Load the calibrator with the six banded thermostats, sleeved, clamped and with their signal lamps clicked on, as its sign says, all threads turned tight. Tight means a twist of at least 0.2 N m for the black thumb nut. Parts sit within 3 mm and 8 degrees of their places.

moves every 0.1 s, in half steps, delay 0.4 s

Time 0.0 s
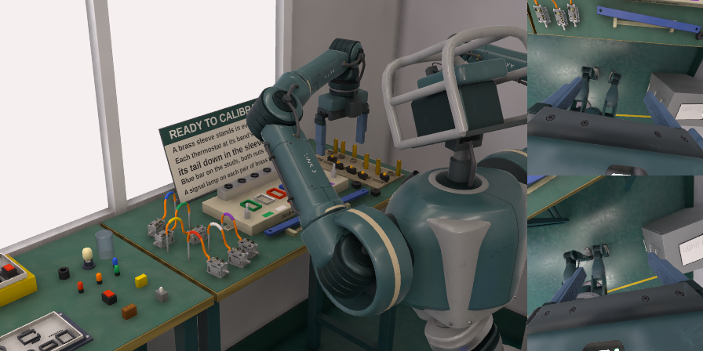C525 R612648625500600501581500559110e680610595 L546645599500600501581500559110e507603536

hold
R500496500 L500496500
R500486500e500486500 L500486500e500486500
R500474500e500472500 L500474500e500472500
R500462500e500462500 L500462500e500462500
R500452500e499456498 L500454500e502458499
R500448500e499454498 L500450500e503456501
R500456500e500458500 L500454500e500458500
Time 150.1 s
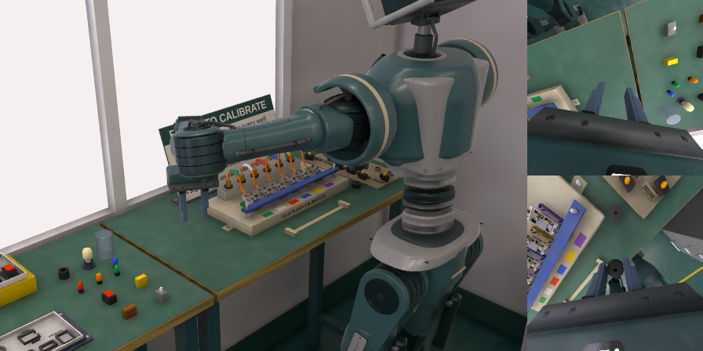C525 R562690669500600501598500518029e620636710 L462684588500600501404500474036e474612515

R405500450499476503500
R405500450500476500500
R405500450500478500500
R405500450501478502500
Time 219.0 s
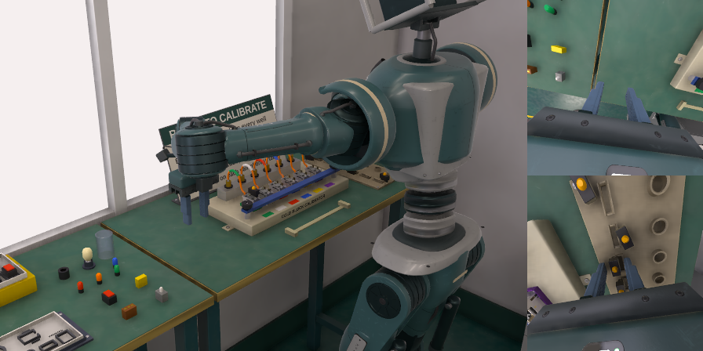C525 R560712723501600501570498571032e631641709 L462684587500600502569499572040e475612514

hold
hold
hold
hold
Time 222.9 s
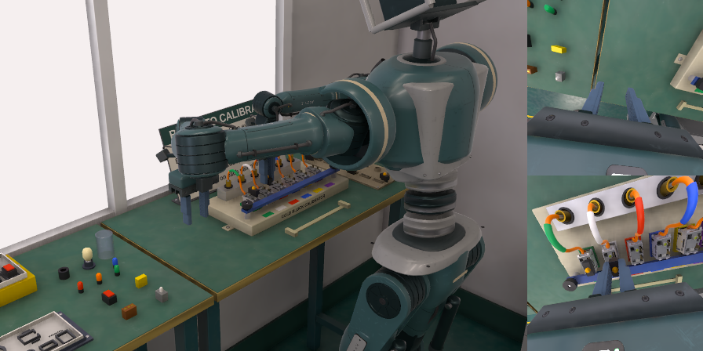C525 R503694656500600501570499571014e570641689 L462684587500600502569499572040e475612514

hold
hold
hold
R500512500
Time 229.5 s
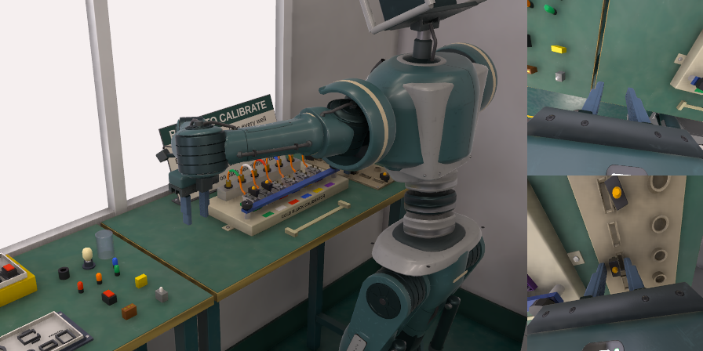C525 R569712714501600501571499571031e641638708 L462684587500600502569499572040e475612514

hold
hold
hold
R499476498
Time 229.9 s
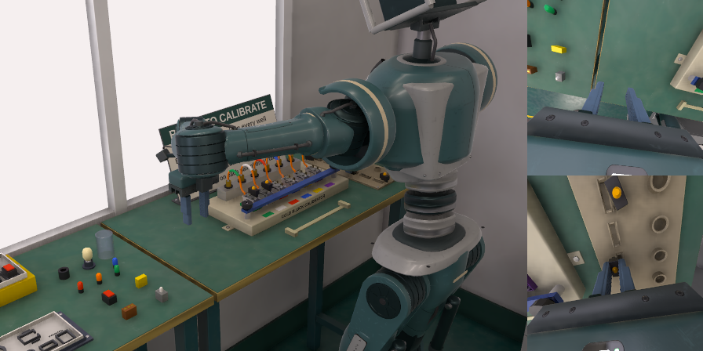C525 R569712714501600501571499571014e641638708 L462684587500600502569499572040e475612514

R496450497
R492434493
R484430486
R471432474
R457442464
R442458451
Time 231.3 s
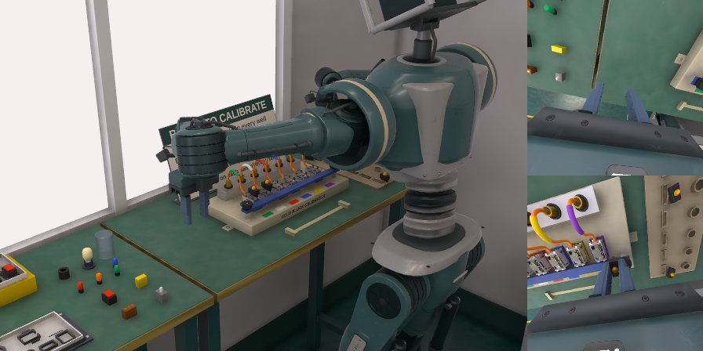C525 R542689691501600501571499571014e613638710 L462684587500600502569499572040e475612514

R427502436
R435506443
R447514453
R465522471
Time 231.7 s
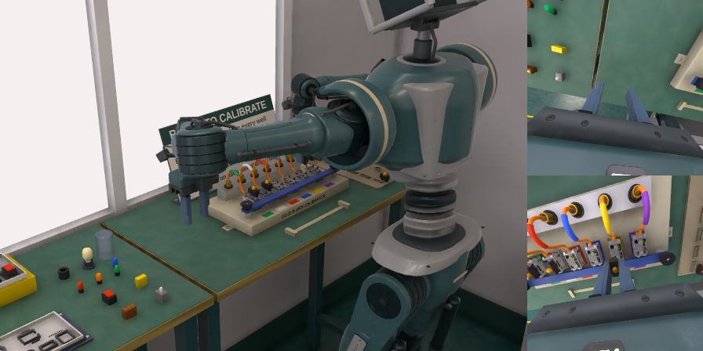C525 R525689676500600501570499571014e593640704 L462684587500600502569499572040e475612514

R481526485
hold
R500504500
hold
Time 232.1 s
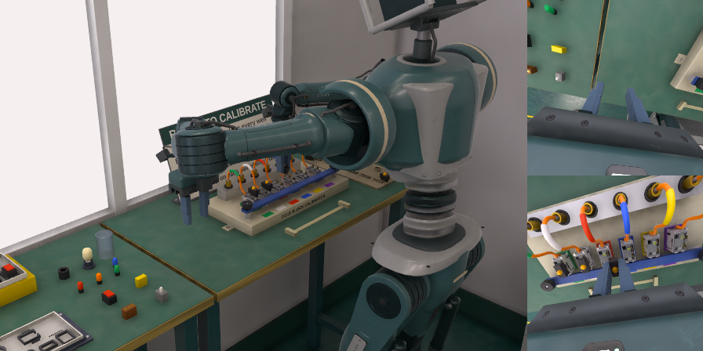C525 R513692666500600502570499571014e580642697 L462684587500600502569499572040e475612514

hold
hold
R500508500
R500516500
R500518500
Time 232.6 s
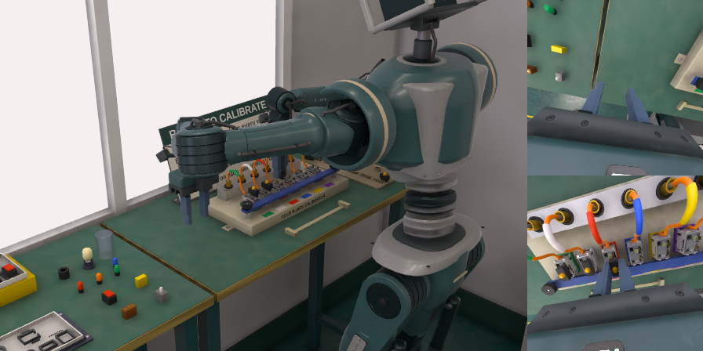C525 R512694665500600501570499571014e580642697 L462684587500600502569499572040e475612514

R498514501
hold
R500502500
hold
hold
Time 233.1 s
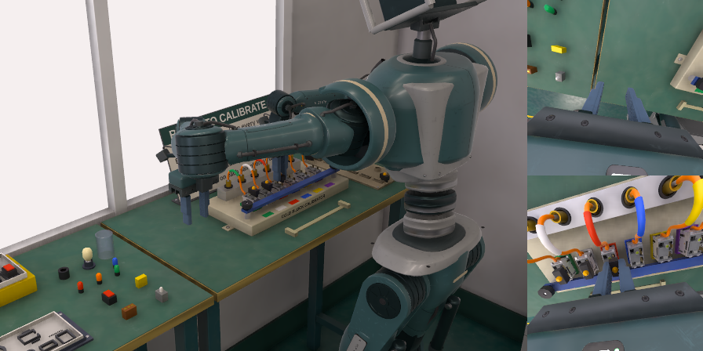C525 R512697665500600501570499571014e580644696 L462684587500600502569499572040e475612514

R500512500
R500524500
R500534500
R502544499
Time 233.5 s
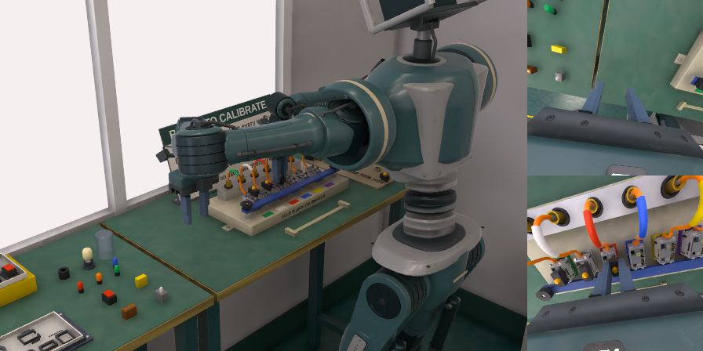C525 R512697665500600501570499571014e580644696 L462684587500600502569499572040e475612514

R502546499
hold
hold
R500530500
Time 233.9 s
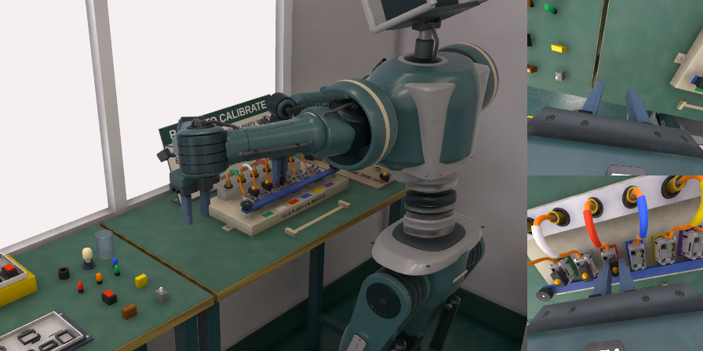C525 R512698665499600502570499571014e580644696 L463684587499600502569499572040e475612514

R500516500
R500506500
R500500500
R500498500
R500496500
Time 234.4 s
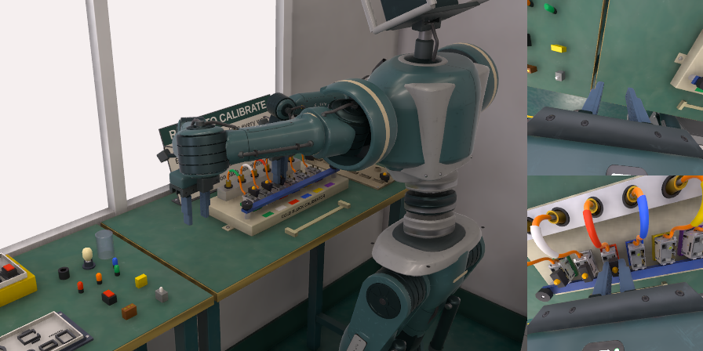C525 R512698665500600501570499571014e580644696 L463684587500600502569499572040e475612514

hold
hold
R500496500500500500515
hold
hold
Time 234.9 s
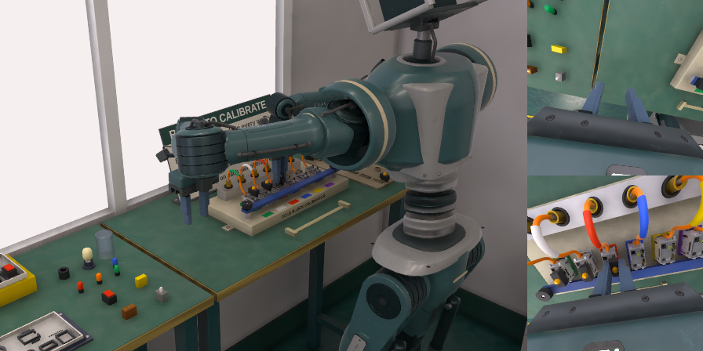C525 R512698665500600502570499571014e580644696 L462684587500600502569499572040e475612514

hold
R500502500
hold
hold
hold
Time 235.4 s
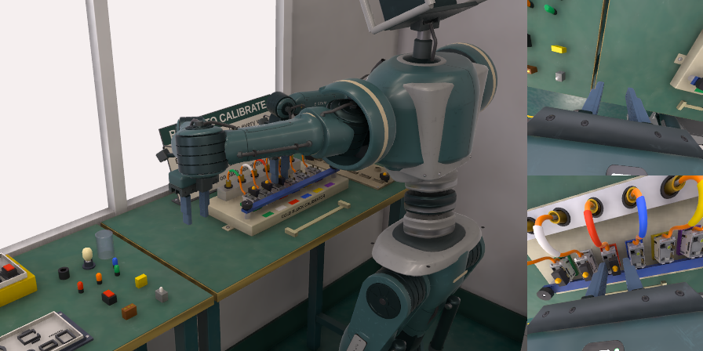C525 R512697665500600502570499571029e580644696 L462684587500600502569499572040e475612514

R500474500
R502446504
R505434513
R510434529500498500503
R519446555500494500500
R527464580500492500500
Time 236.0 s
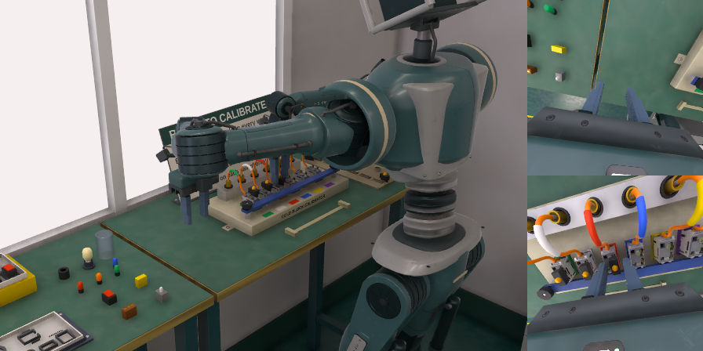C525 R512693665500600501570499571029e580641697 L462684587500600502569499572040e475612514

R533480596499492498500
R535494601499492498500
R535500601500492500500
R535502601500492500500
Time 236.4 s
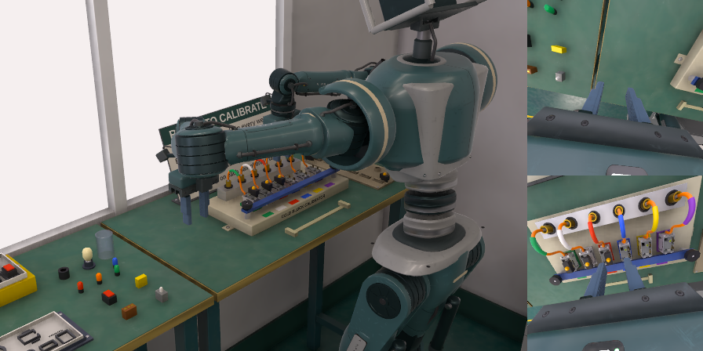C525 R515680674499600501568499573032e586634703 L462684587500600502569499572040e475612514

R534500599502492499500
R534500599502492499500
R535502601500492500500
R534506599500492500500
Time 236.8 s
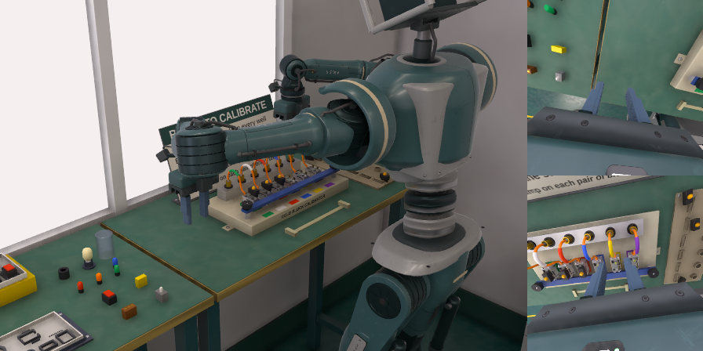C525 R523679697500600501563499577032e598632709 L462684587500600502569499572040e475612514

R533518596502492499500
R530534590502492499500
R524554573500494500500
R518568554500496500500
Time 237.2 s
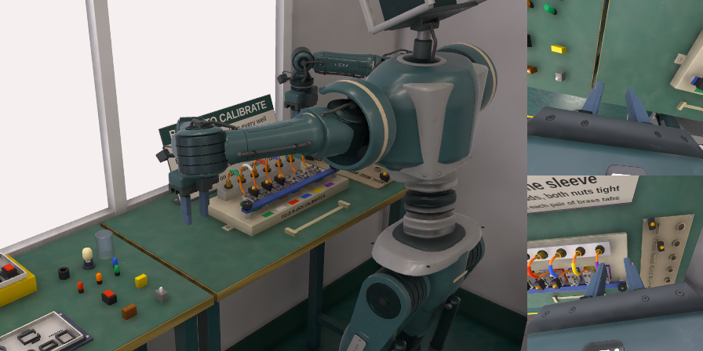C525 R531679719500600501559499581032e606629711 L462684587500600502569499572040e475612514

R511574530
R505572515503498501500
R501558506
R501540502
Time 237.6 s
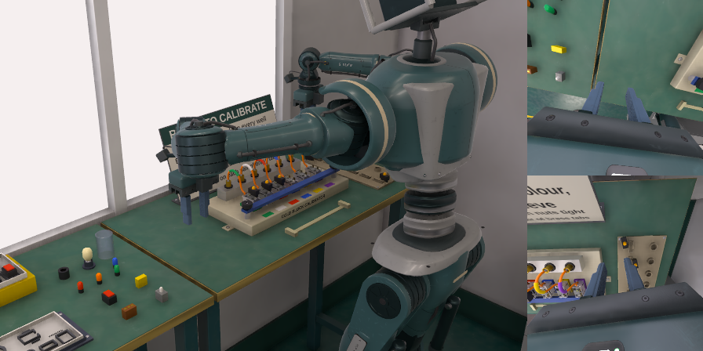C525 R537688737501600500554499584032e607632711 L462684587500600502569499572040e475612514

R500520500500500500500
hold
R500500500
hold
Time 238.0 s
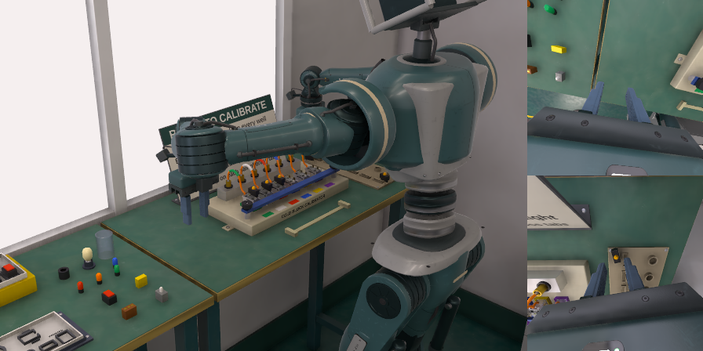C525 R539702740501600502553498585032e606637709 L462684587500600502569499572040e475612514

hold
R503520501
R504538503500498500500
R503540501
R500530500
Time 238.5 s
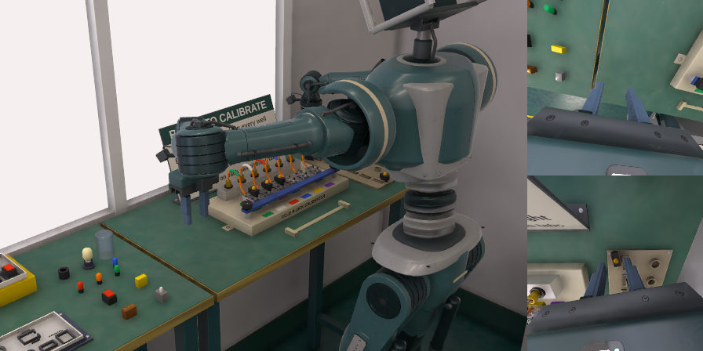C525 R539704740501600502553498585032e606637709 L462684587500600502569499572040e475612514

R500516500
R500506500
hold
R500500500500500500468
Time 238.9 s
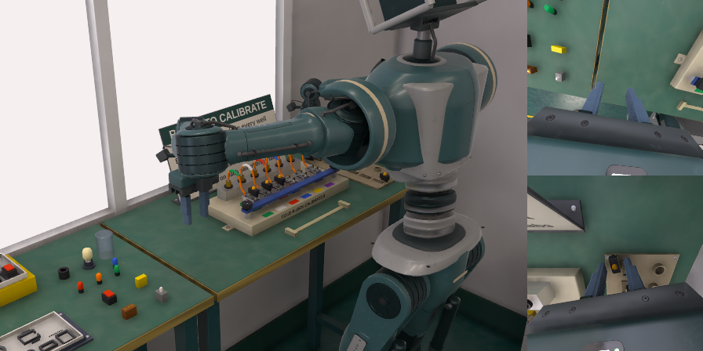C525 R539711740501600501552498585032e605640708 L462684587500600502569499572040e475612514

hold
hold
hold
hold
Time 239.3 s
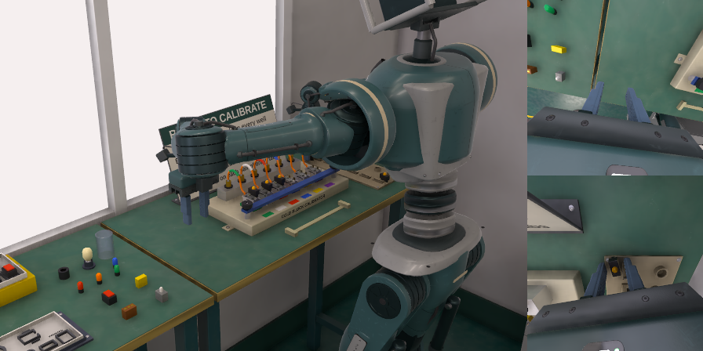C525 R539712740501600502552498585027e605641708 L462684587500600502569499572040e475612514

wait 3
R500474500
R500444500
R500426500
R500422496
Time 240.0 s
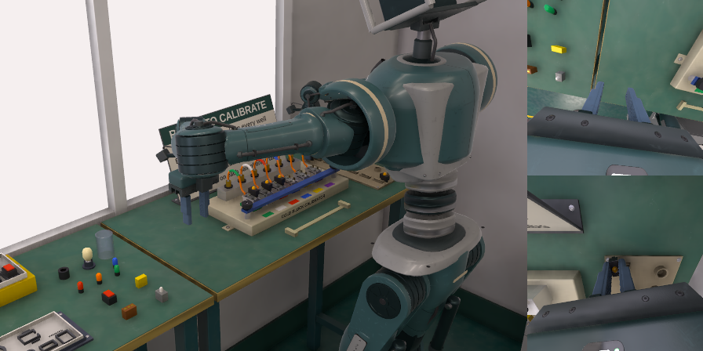C525 R539712740501600502552498585014e605641708 L462684587500600502569499572040e475612514

R497420490
R495422480499502498500
R491426464499504498500e504478504
R487436448500506500500e504488503
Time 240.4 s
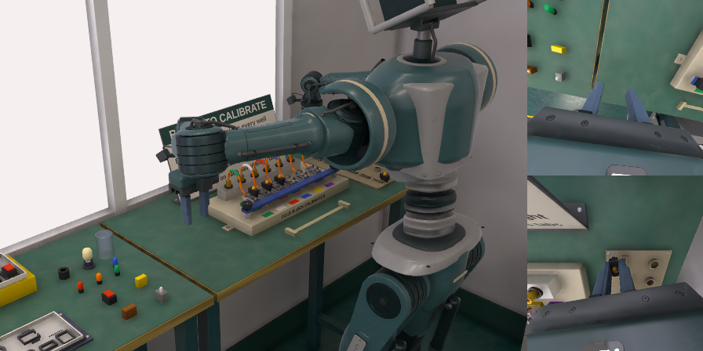C525 R539700740500600502552498585014e608635710 L462684587500600502569499572040e475612514

R480452425500508500500
R475470407500508500500
R473484397498510501500
R472494395498510501500
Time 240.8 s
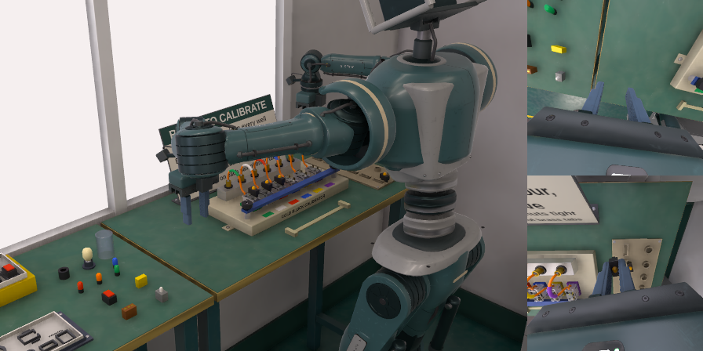C525 R537683734501600501554498584014e609630712 L462684587500600502569499572040e475612514

R471502394497510499500
R471502394499510498500
R472500395500510500500
R474502396498510501500
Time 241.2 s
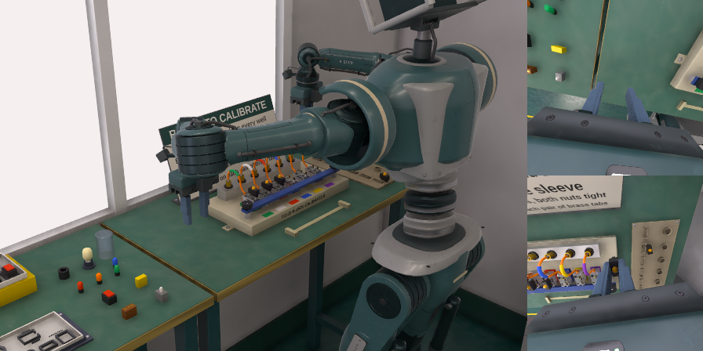C525 R532677714500600502560499580014e605630711 L462684587500600502569499572040e475612514

R474516401498510501500
R477532415500508500500
R485554445500506500500
R494566474
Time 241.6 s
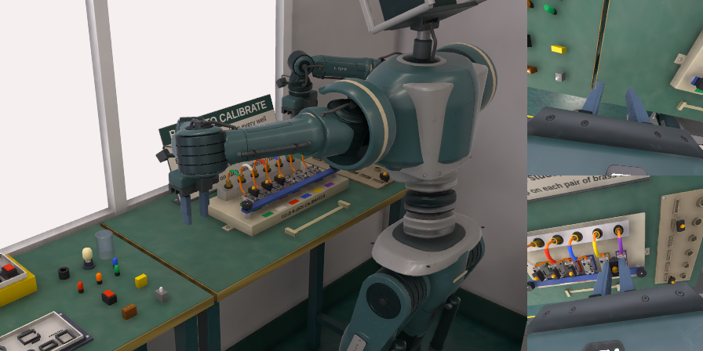C525 R525677690500600502566499575014e596633708 L462684587500600502569499572040e475612514

R496558493
R499542498
R500522500
hold
